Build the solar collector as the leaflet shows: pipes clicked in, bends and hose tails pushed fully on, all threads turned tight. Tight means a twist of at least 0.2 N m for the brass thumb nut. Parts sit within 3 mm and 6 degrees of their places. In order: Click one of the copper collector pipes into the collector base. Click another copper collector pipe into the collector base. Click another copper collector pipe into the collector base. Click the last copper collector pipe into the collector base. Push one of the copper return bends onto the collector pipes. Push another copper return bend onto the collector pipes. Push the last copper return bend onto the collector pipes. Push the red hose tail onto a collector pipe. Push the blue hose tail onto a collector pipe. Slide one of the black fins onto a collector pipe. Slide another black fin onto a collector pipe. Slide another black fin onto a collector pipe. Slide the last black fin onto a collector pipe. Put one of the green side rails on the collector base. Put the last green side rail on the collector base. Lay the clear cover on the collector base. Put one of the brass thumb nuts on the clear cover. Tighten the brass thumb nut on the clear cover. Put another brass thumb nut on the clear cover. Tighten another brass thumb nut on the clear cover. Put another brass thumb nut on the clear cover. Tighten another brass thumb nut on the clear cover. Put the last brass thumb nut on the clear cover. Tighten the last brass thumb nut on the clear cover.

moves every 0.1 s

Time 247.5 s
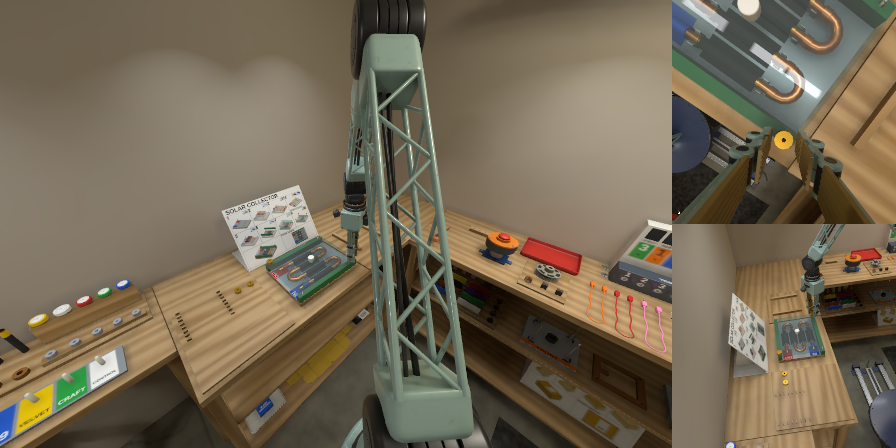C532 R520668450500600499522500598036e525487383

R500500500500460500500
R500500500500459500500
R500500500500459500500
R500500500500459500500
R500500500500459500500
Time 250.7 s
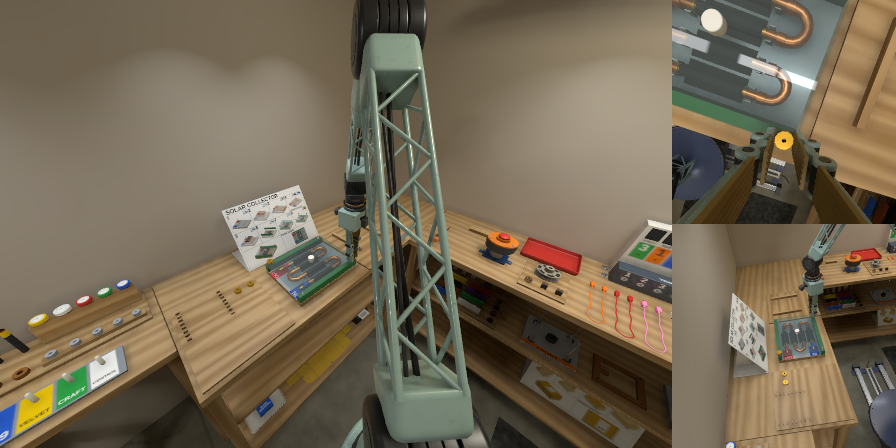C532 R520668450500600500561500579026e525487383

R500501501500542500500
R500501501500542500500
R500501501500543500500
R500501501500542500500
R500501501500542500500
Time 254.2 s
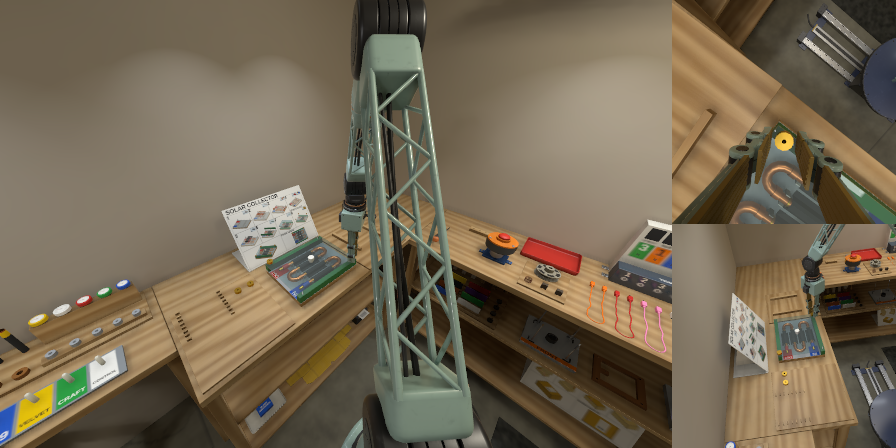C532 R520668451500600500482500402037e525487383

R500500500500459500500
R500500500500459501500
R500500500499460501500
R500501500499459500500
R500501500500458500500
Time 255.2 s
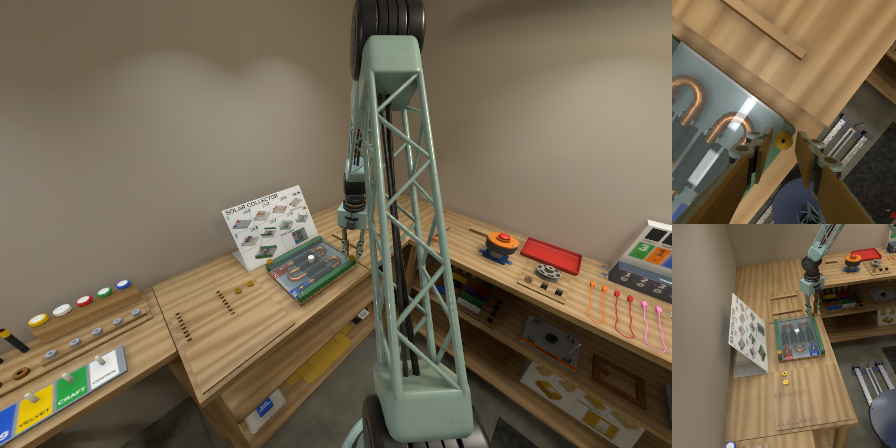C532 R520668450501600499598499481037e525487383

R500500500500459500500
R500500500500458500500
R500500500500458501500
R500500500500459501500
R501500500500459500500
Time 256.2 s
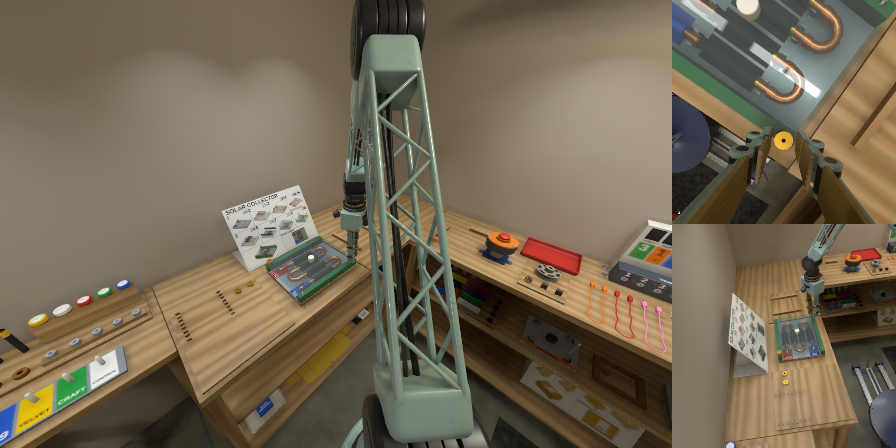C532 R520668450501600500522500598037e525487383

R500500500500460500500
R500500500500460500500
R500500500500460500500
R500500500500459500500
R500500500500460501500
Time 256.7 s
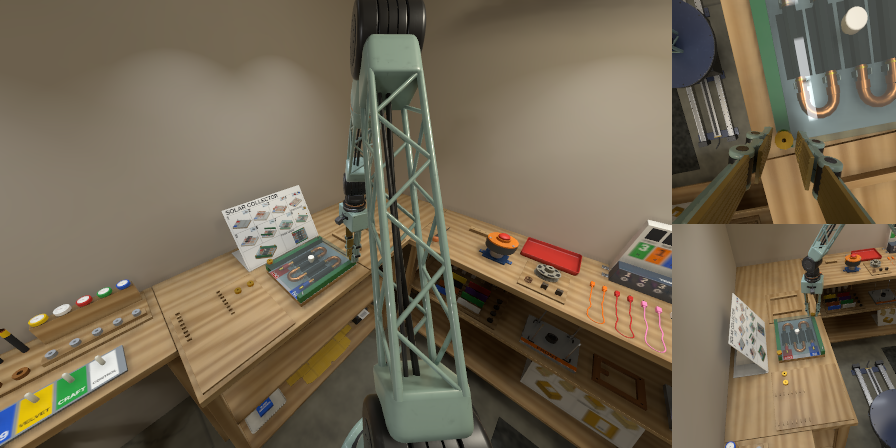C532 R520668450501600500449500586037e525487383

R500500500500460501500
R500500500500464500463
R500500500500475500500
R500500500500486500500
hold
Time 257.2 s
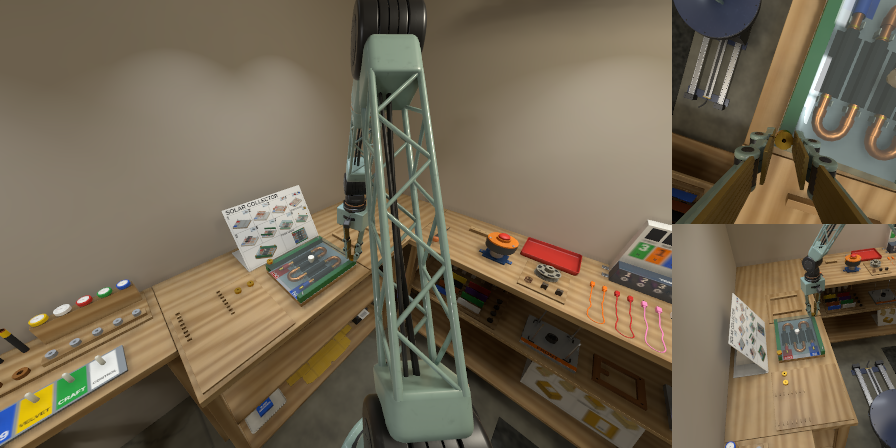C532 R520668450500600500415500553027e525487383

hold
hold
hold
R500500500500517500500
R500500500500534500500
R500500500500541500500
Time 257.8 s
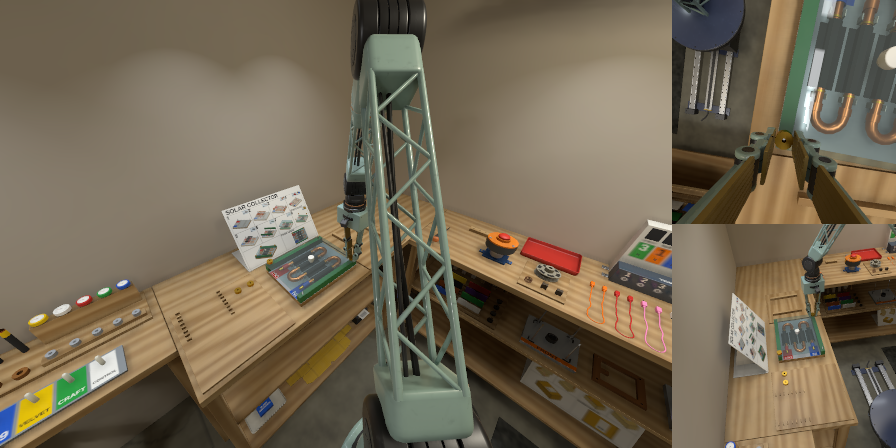C532 R520668450500600500431500572026e525487383

R500500500500541500500
R500500500500541500500
R500500500500541500500
R500500500500541500500
R500500500500541500500
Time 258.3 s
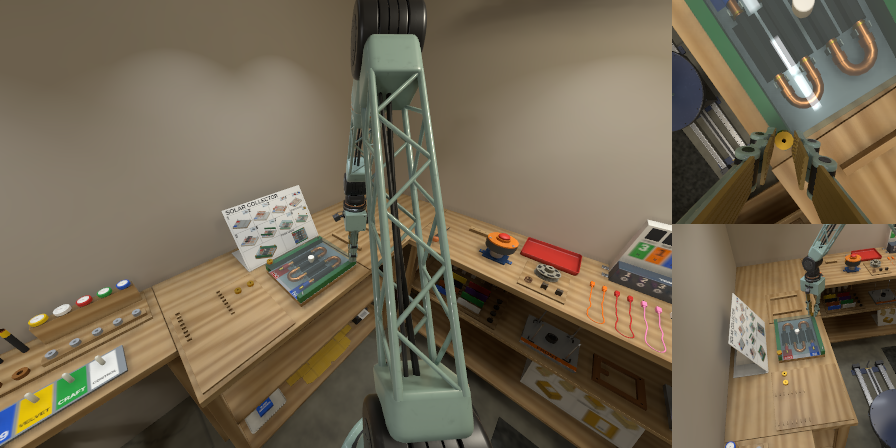C532 R520668450500600500500500600026e525487383

R500500500500541500500
R500500501500541500500
R500500501500542500500
R500500501500542500500
R500500501500541500500
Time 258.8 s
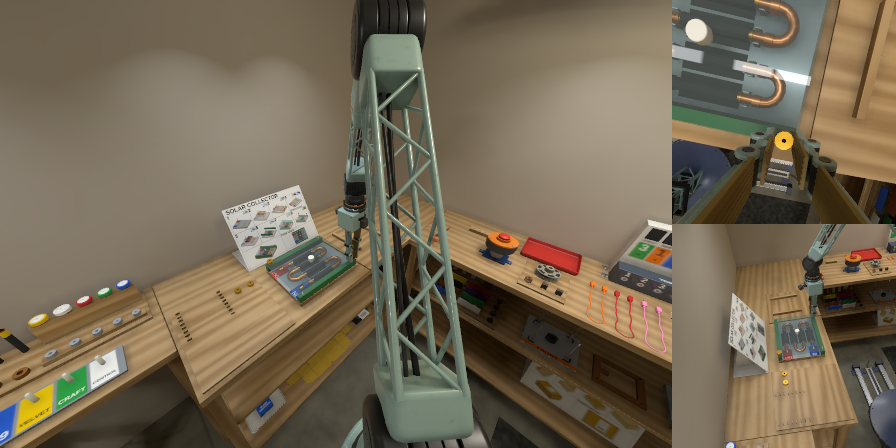C532 R520668450500600500570500571026e525487383

R500500501500541500500
R500500501500541500500
R500500501500541500500
R500500501500541500500
R501500501500541500500
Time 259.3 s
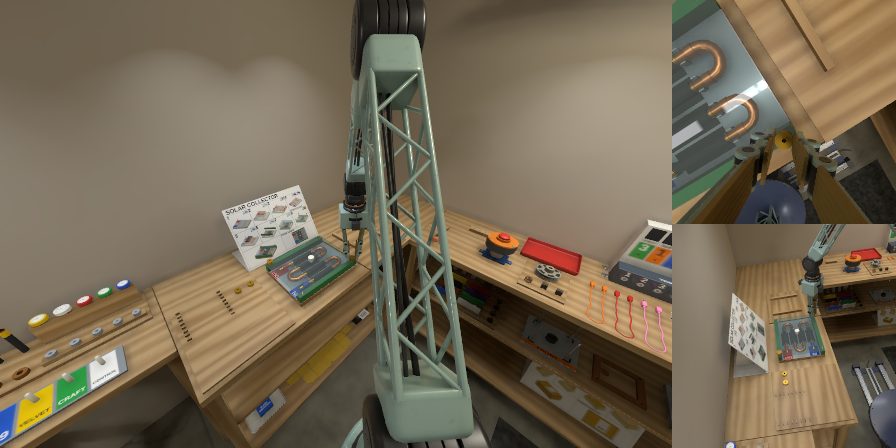C532 R520668450500600500600500502026e525487383

R501500501500541500500
R501500501500541500500
R501500501500541500500
R501500501500541500500
R501500501500541500500
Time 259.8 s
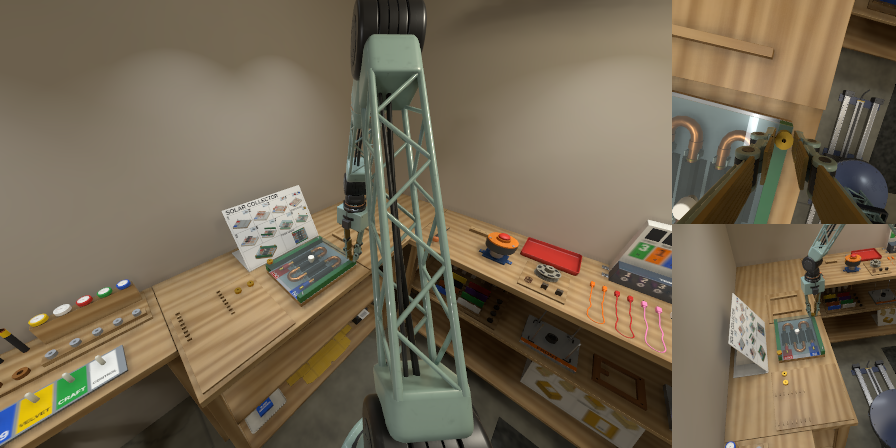C532 R520668450500600500574500432026e525487383

R501500501500541500500
R501500501500542500500
R501500501500542500500
R501500501500541499500
R501500500500542499500
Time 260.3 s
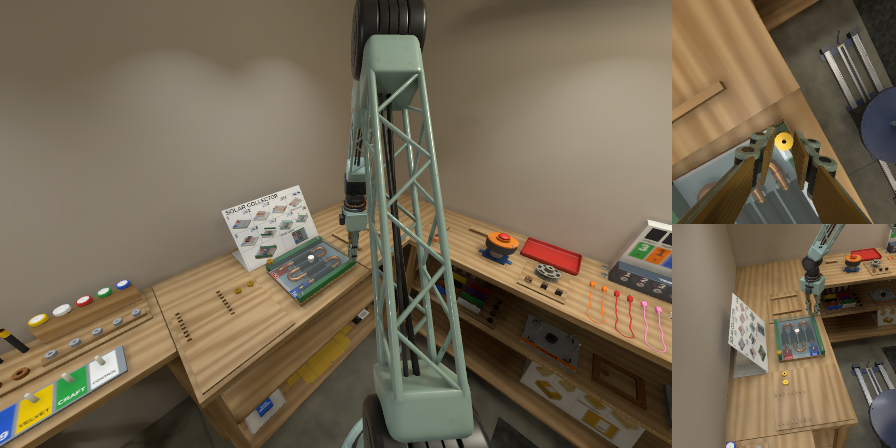C532 R520669450500600499507499400026e525487383

R500499500501542500500
R500499500501542500500
R500499501500542500500
R499499501500533500500
R500500501500521500500
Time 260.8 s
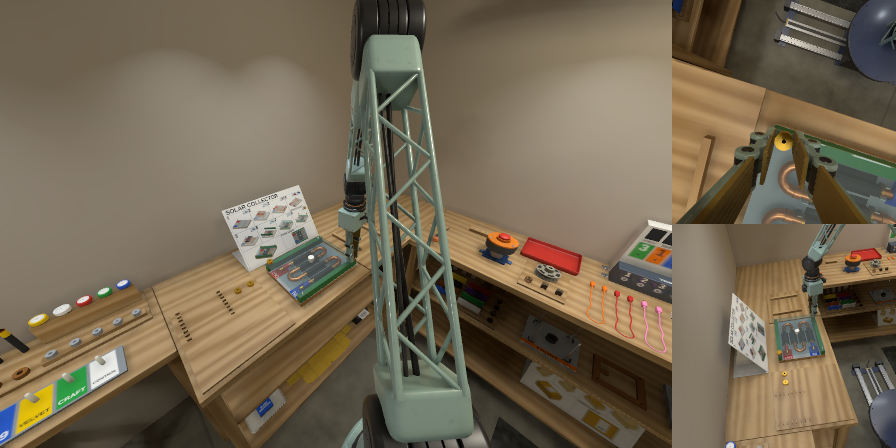C532 R520668450500600499440499420027e525487383

R500500501501511500500
hold
hold
R500500501500515500500
R500500501500528500500
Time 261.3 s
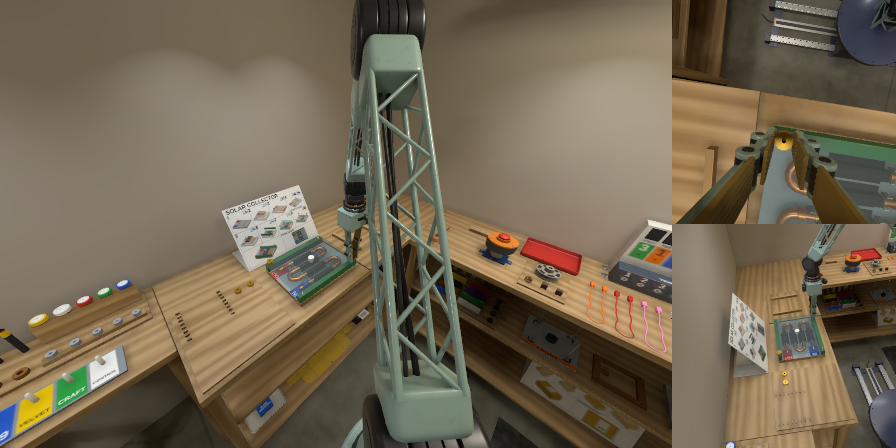C532 R520668450500600500427500431026e525487383

R501500501500526500500
R501500500501517500500
R501500500501509500500
hold
hold
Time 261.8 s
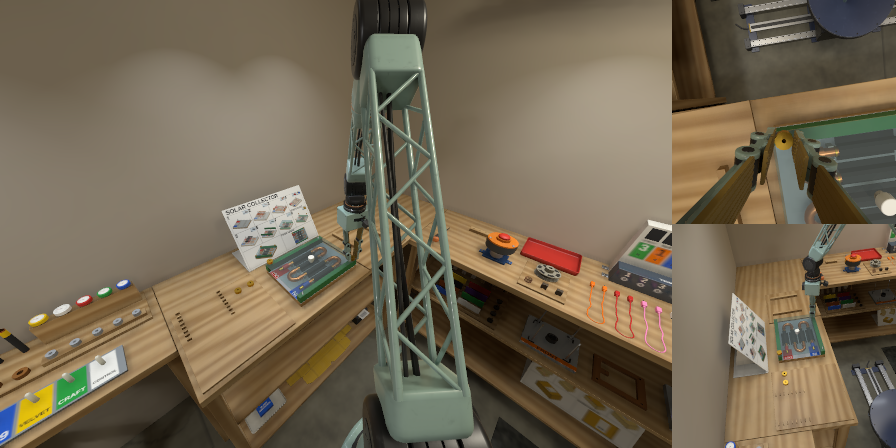C532 R520669450500600500412500452026e525487383

R500500500500500500500
hold
hold
hold
R500500500
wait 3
R500500500500500500513
hold
R500499500500501500500
hold
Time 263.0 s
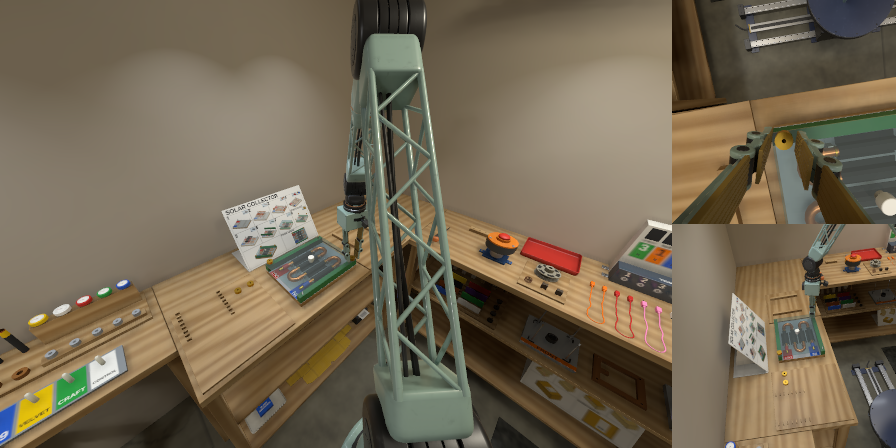C532 R520668450500600500412500453040e525487383

hold
hold
R500492500500498500500
R498483500500495500500
R489479497500486500500
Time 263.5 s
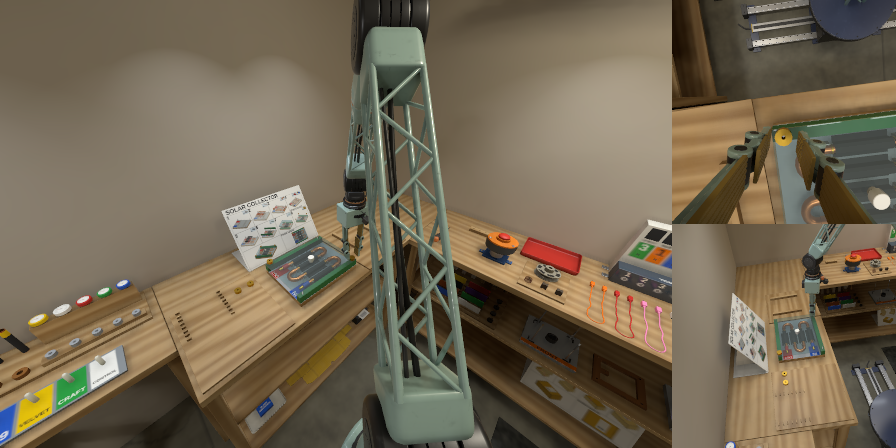C532 R519664450500600501415500448040e525485381

R479482495500477500500
R473489493500470499500
R471493493499468500500
R470497493499467500500
R471499493499467500500
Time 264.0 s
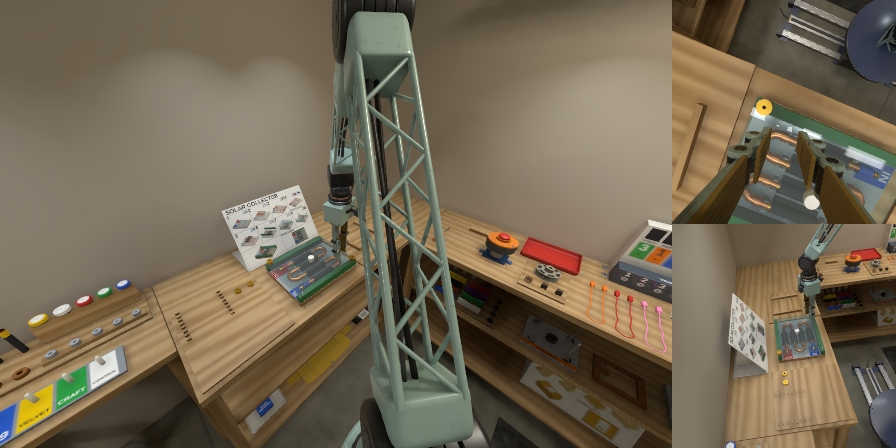C532 R505659446501600500456501410040e517481375

R471500492500467501500
R470500493500467501500
R471499493500467501500
R470500493499466501500
R471500493499467501500
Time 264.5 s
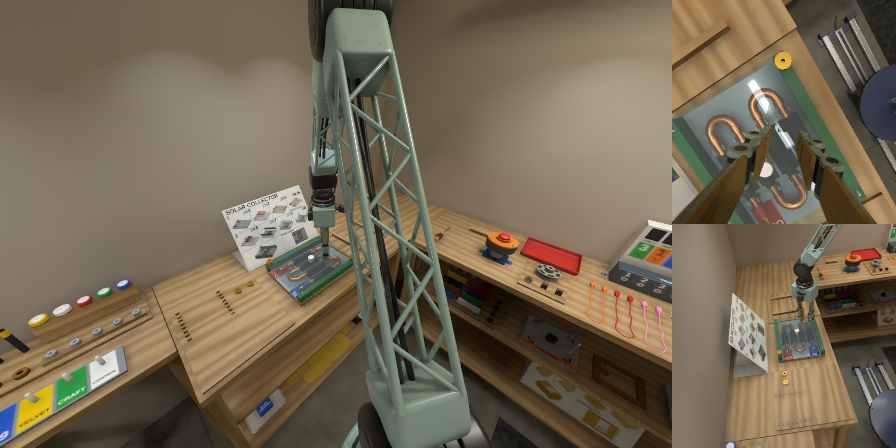C532 R489659442501600500517500402040e508480373

R471500493499467501500
R471500492500467501500
R471501492500467501500
R470500492500467501500
R470500493499467501500
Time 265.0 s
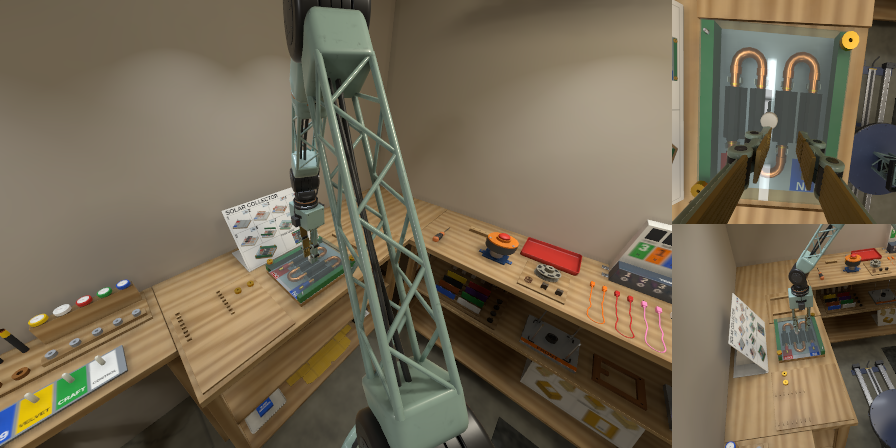C532 R473659438501600500572500430040e499481370

R471500493499467501500
R471500493500467501500
R471500492500467501500
R470500492500467501500
R470501493499467501500
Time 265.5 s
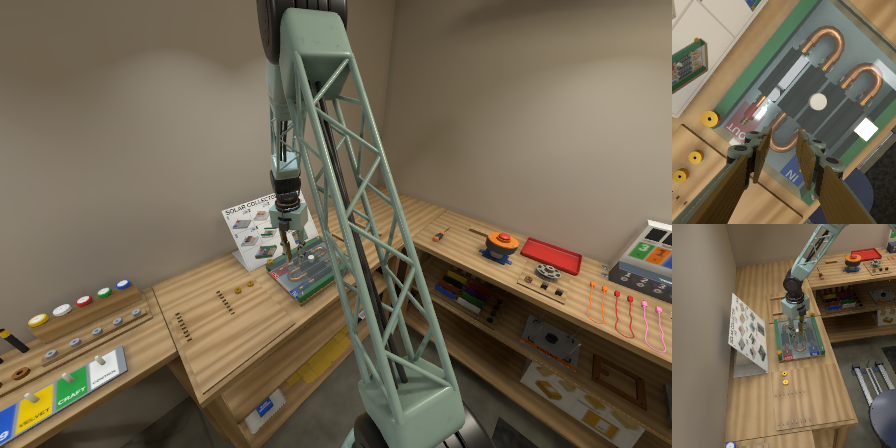C532 R457659433501600500599499485040e489482367

R471500493499467501500
R471499493500467501500
R471500492500467501500
R470500492500466501500
R470501493500466501500
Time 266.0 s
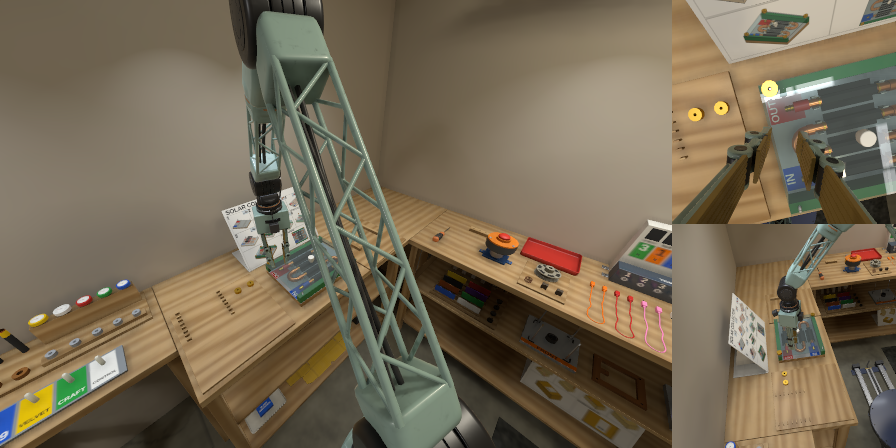C532 R442659429501600500589499546039e480483365

R471500493499467501500
R471500493499467501500
R471500493500467501500
R471500492500467501500
R470502492500467501500
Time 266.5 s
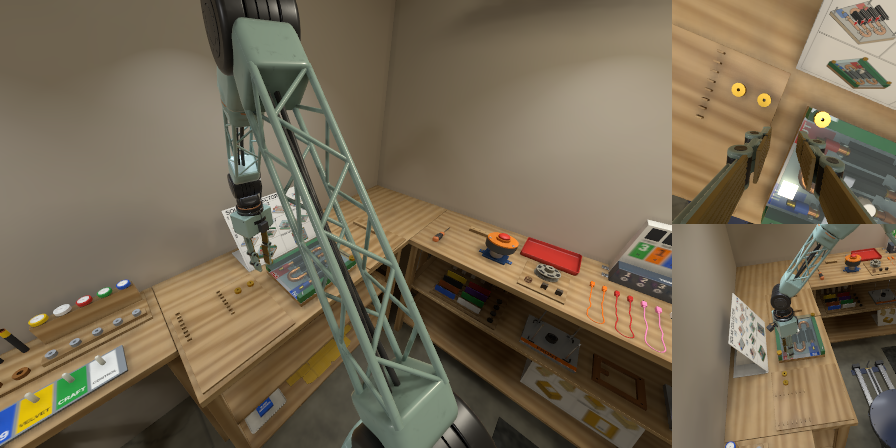C532 R426659425501600500545500589040e471485362

R471504493500468501500
R471506493500469501500
R473509494500471501500
R479516495500476501500
R486521496500483501500
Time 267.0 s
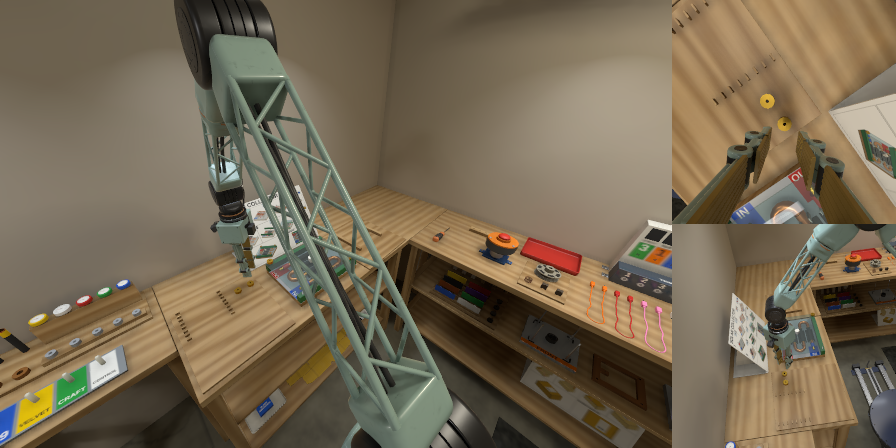C532 R413665421501600500495500600040e462490361

R493520498500491501500
R498515500500497501500
R501506500
R501502500
hold
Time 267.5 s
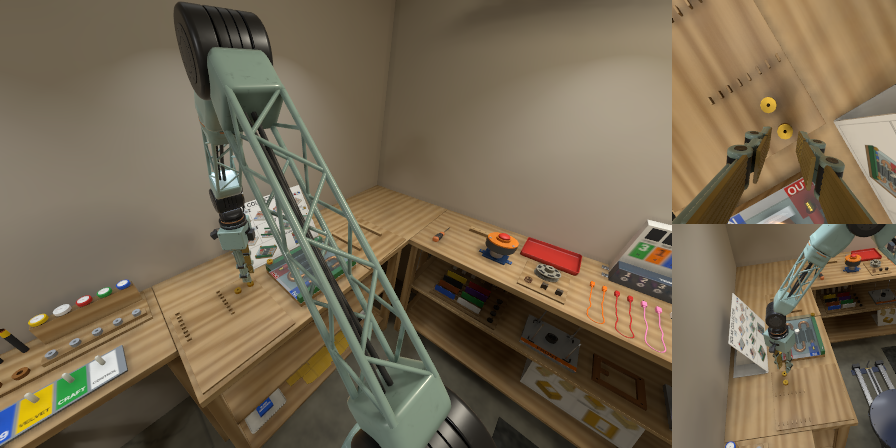C532 R412670421501600500490500599040e459494364

R500500500
R500501500
R499508501
R499515501
R499521501
R499521500
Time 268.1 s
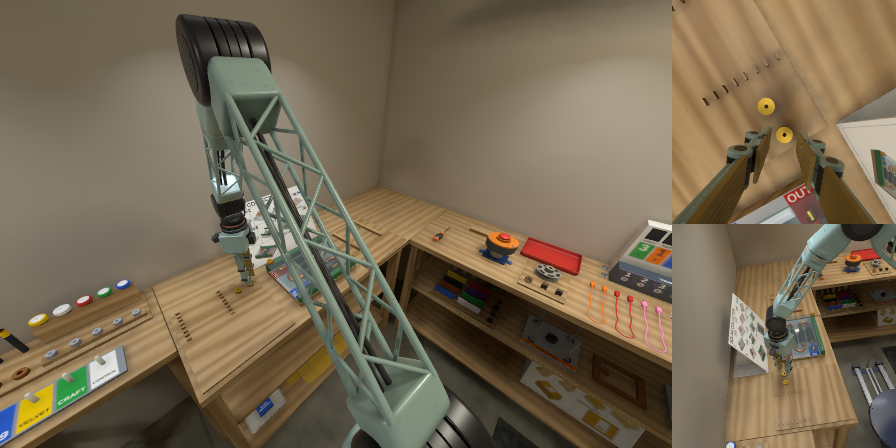C532 R412675421501600499490501599040e457497366

R500517500
R500512500501500501460
R500505500
R500502500
hold
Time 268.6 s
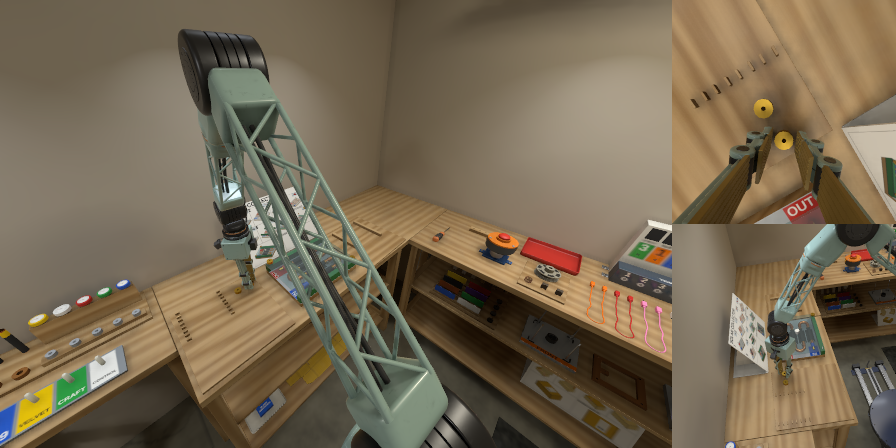C532 R411681421500600500490500599029e455500368

hold
R500500500
hold
hold
hold
R500491500
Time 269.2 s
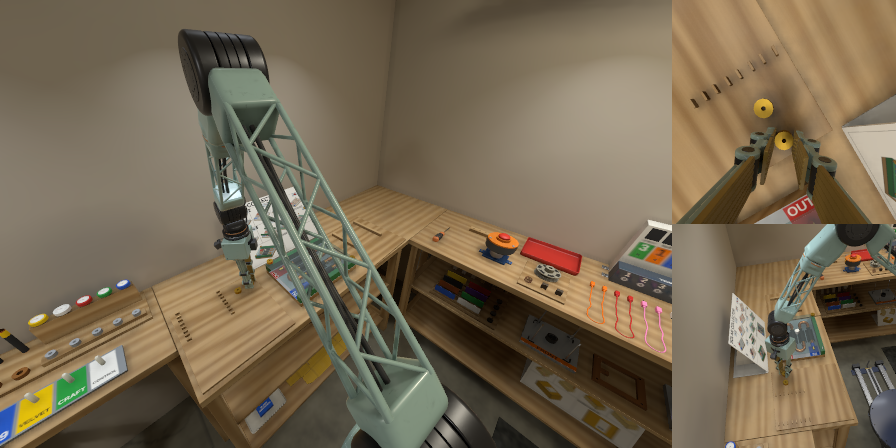C532 R412681421500600500490500599026e455500368

R500481500500498500500
R502466501500494500500
R505458505499489499500
R516457515499484499500
R527465527499479499500
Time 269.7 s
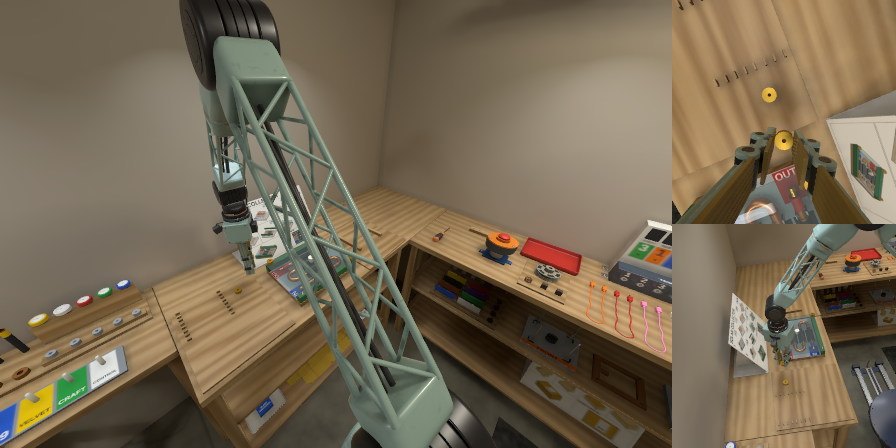C532 R416662426500600501471499596026e463490363

R537478537499477500500
R541490542500477500500
R543498544501477500500
R544500544501476499500
R544501544502476499500
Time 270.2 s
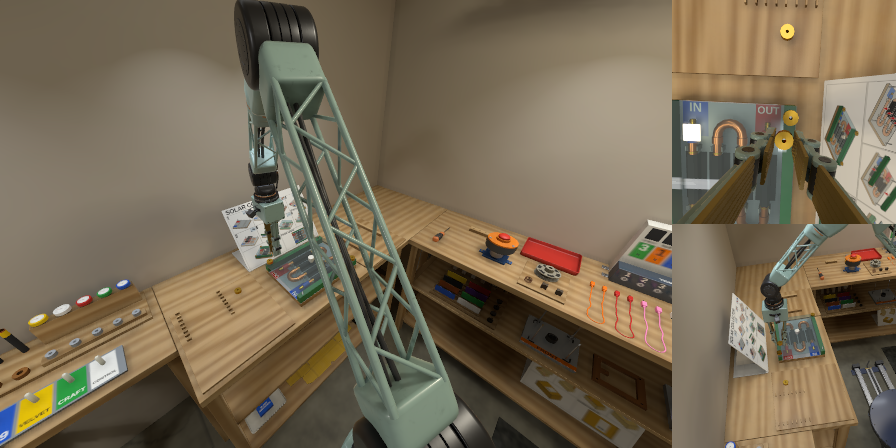C532 R437658448499600499432500574026e478491373

R544501543502477499500
R543500543502477499500
R543500544502477499500
R544501543501476499500
R543501542501477499500
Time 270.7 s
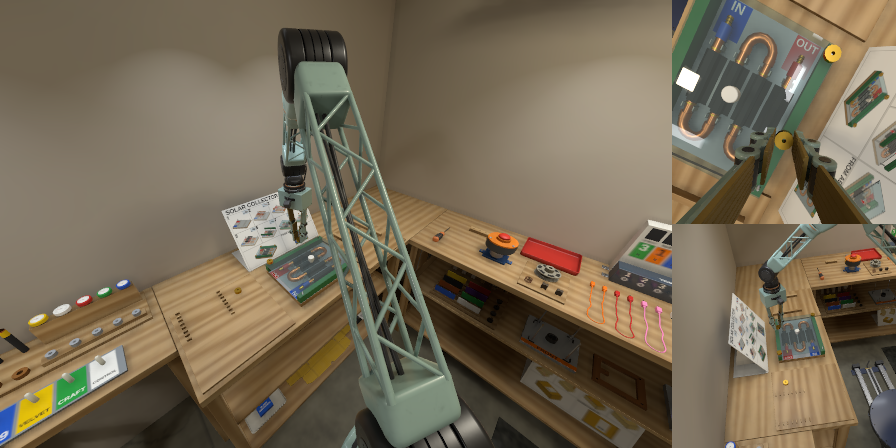C532 R460658471499600498407500538026e491497386

R541501541502478499500
R538503538502480499500
R532504531502483499500
R524505524502486499500
R514507515502491499500
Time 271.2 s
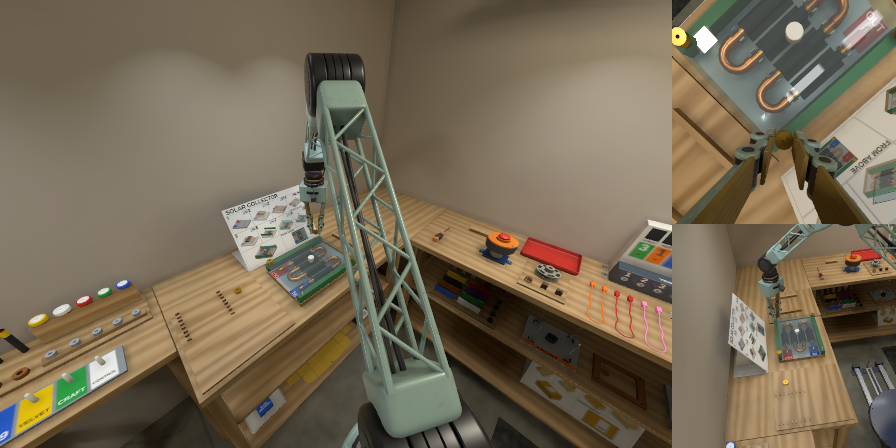C532 R477659489499600499400499507026e501505396

R506509507502495499500
R501507502501497499500
hold
R500499499
hold
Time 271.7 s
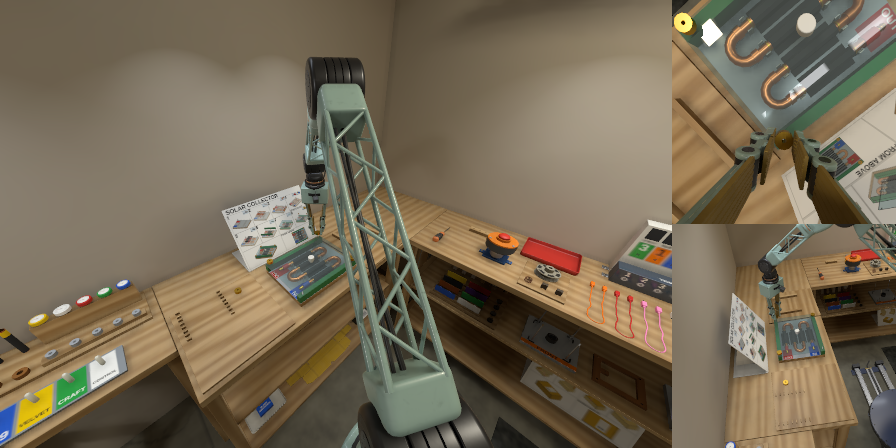C532 R478661489500600500400500503026e501507397

R500501501
R501502507
R501503512
R501506510
R500509504
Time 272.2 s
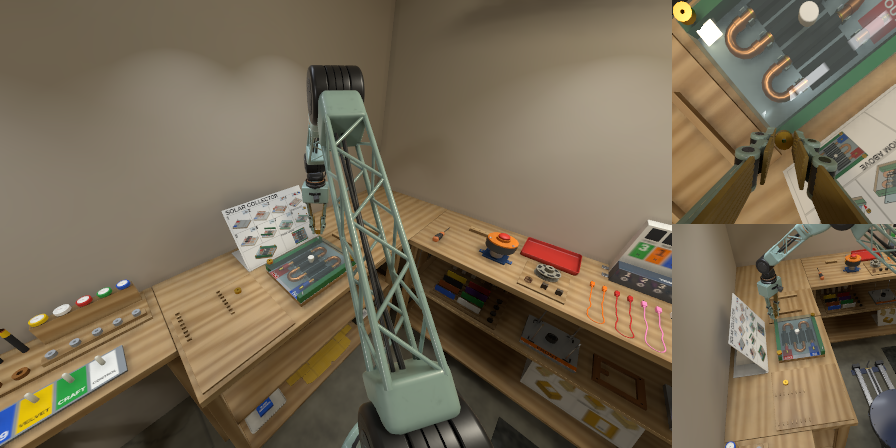C532 R478663493500600499400500503026e502510400

R500510500
R500508500
R500506500
R500505499
R500504499
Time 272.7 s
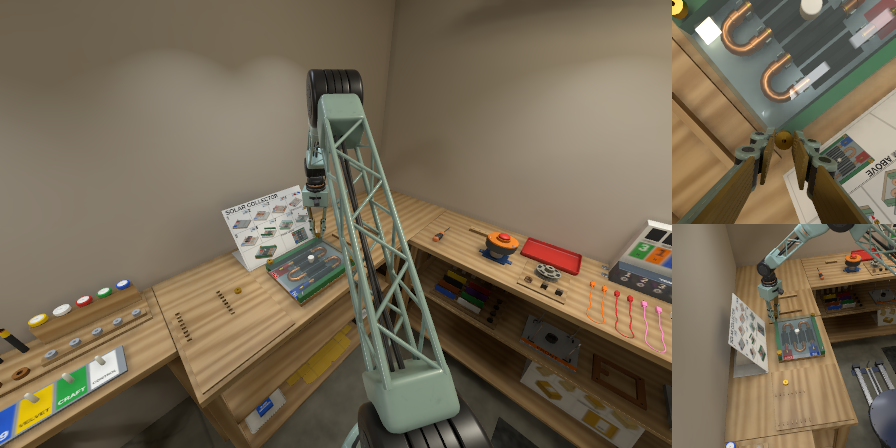C532 R478667493500600500400500503026e501512401

R500503500
R500504501
hold
hold
R500499500
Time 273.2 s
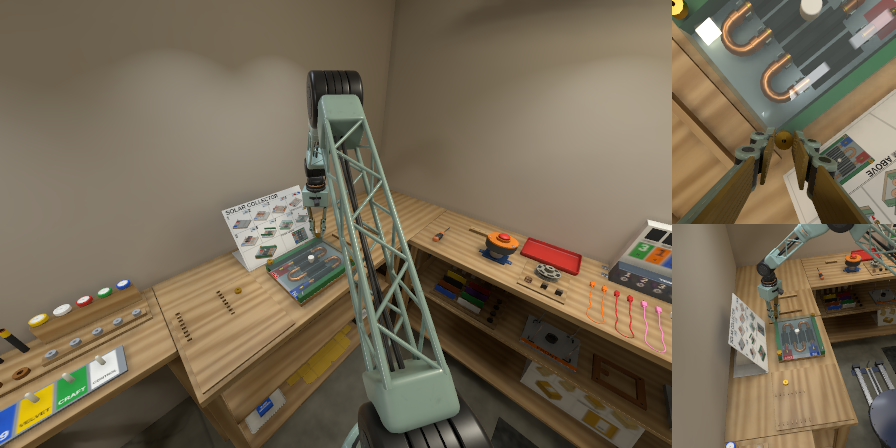C532 R478667493500600500400500503026e501512402

R500493499
R500488496
R500486493
R500490493
R500493494
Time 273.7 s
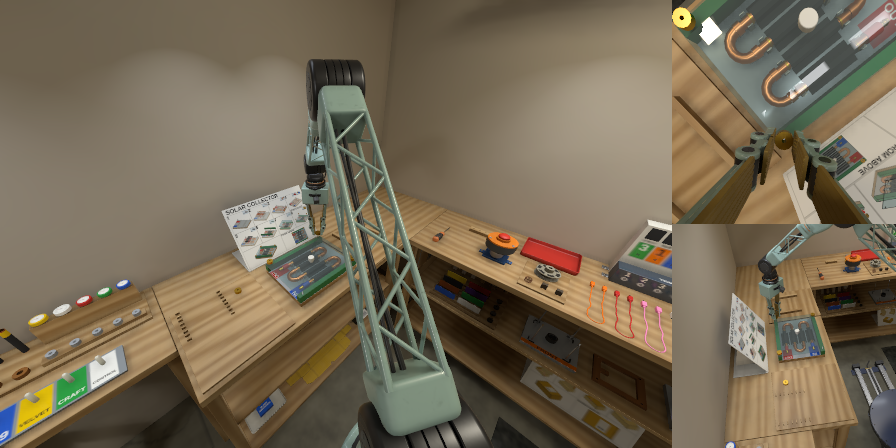C532 R478662490500600501400500503026e502508398

hold
R500499499
hold
hold
R500500505
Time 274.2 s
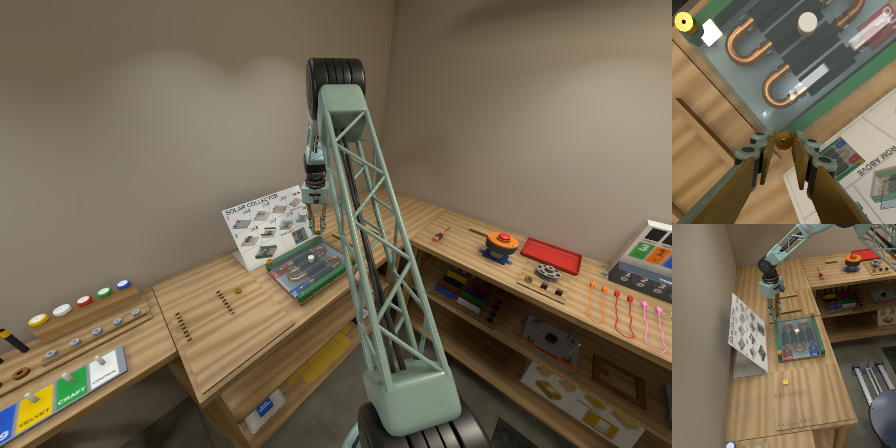C532 R478661490500600500400500503026e502507398

R500502510
R501506509
R500509504
R500510500
R500509499
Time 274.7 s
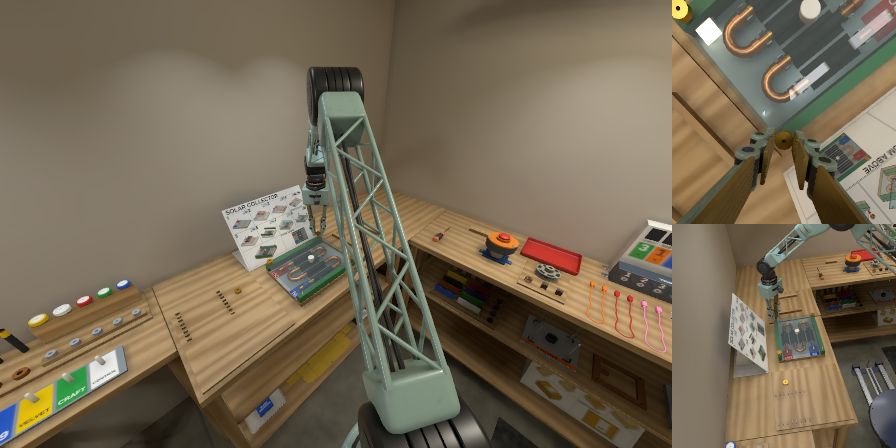C532 R478665493500600500400500503026e502511401

R500507500
R500505500
R500504500
R500503500
hold
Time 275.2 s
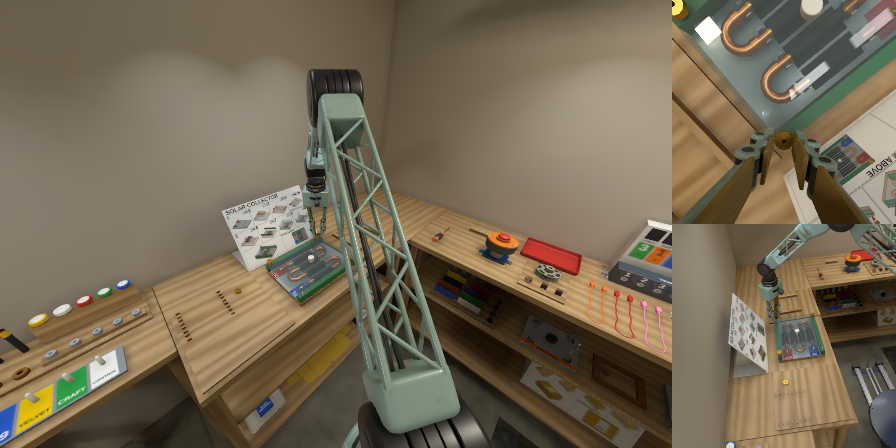C532 R478667493500600500400500503026e501512401

R500503500
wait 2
R500498500
R500493499
R500487496
R499486494
R499490493
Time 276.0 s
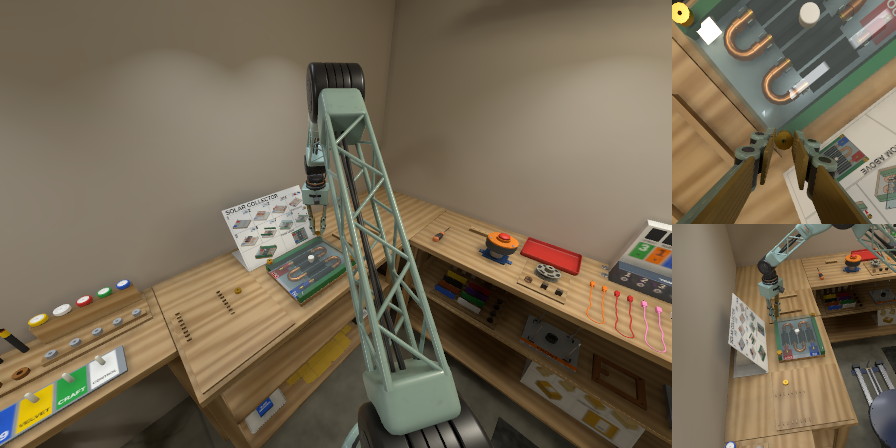C532 R478663491500600500400500503026e502508399

R500494494
R500496497
hold
hold
hold
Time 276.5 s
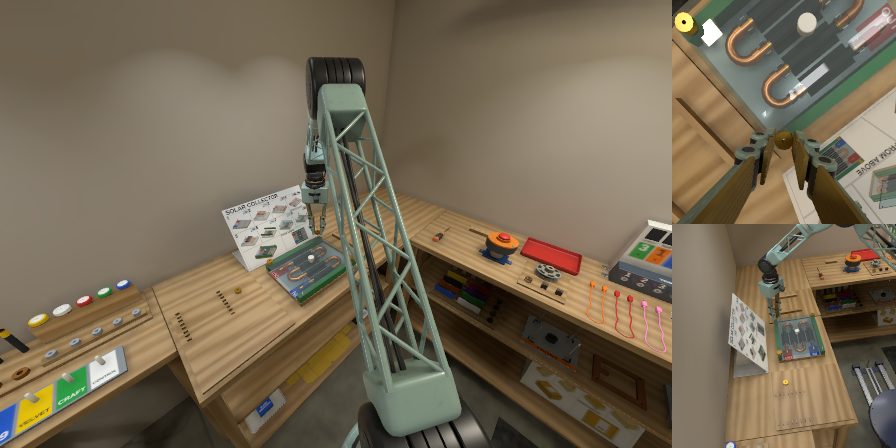C532 R478661490500600500400500503026e502507398

R501502506
R501504511
R500508509
R500509504
R500509500
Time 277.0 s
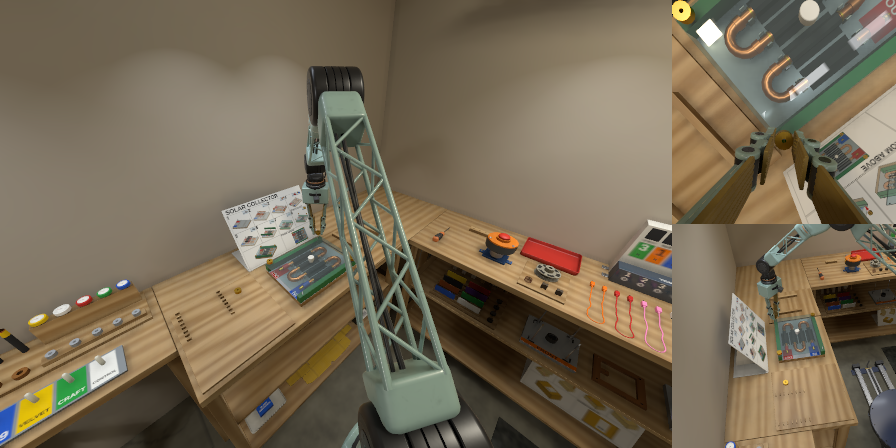C532 R478664493500600499400500503026e502511401

R500508499
R500506499
R500505500
R500504500
R500503501
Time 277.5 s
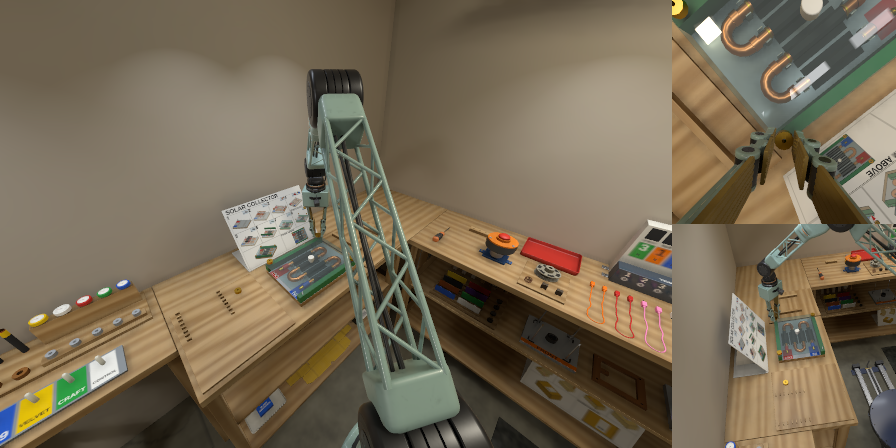C532 R478667493500600500400500503026e501512401

R500503500
R500504500
hold
R500504500500500499500
hold
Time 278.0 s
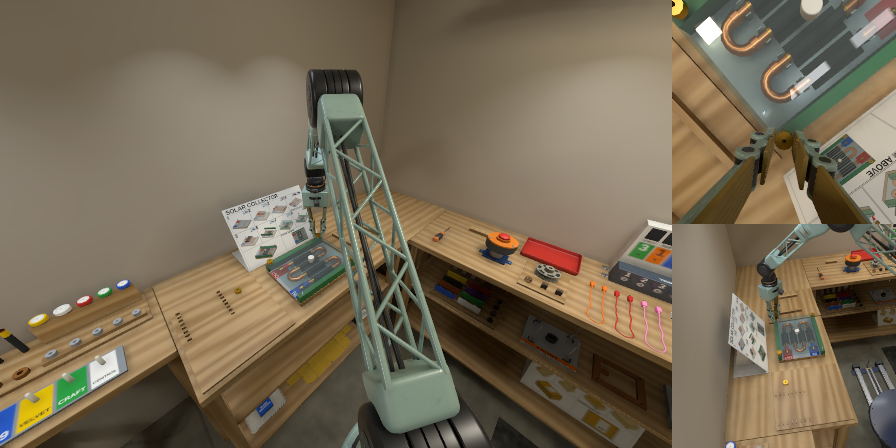C532 R478667493501600500400501503026e501512401

hold
R500499500
R500493499
R500488496
R500486494
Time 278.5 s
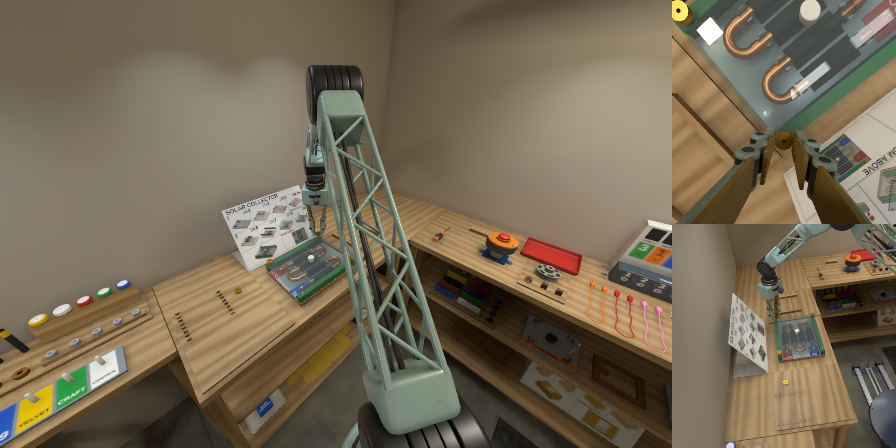C532 R478664492500600500400500503026e501510400

R500489493
R500493494
hold
hold
R500500500
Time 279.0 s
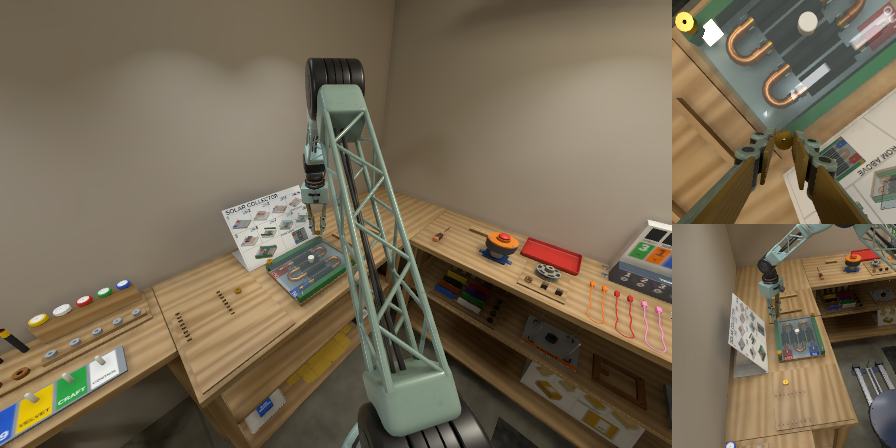C532 R478662490501600500400501503026e501507398

hold
R500500501
R499501505
R499503509
R500506507501500500500
R500509503
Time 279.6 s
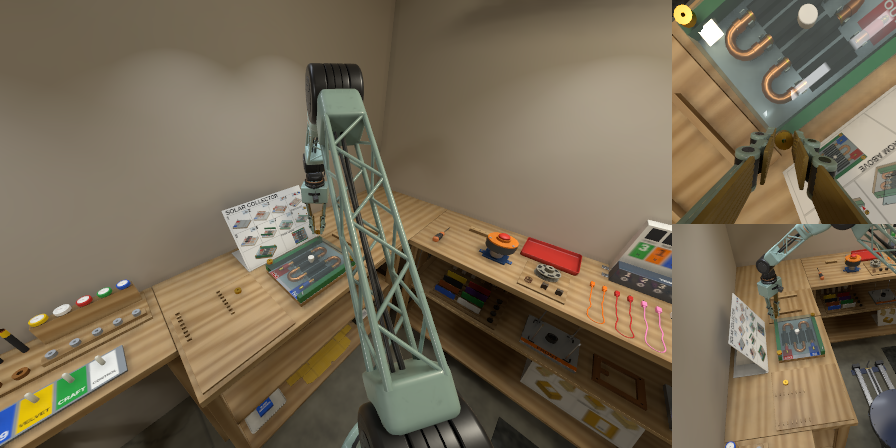C532 R478663492501600500400501503026e501510399

R500509500
R500508500
R500507500
R500505500
R500504500
